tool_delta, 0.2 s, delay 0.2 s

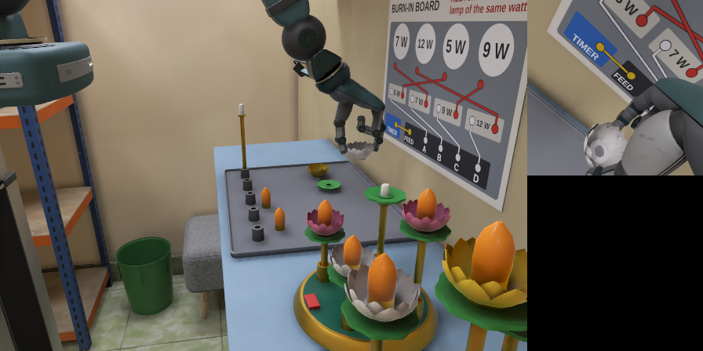R 181 236 757, 1 100 0, 100 -1 10, 31, tips 15 15 124, 15 77 125, 6 45 63. Base. Camera 1193, -1 36 93, 100 3 0

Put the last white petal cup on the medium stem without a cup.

R403484471501499519485t501512499i501489499m500500500 B500500500
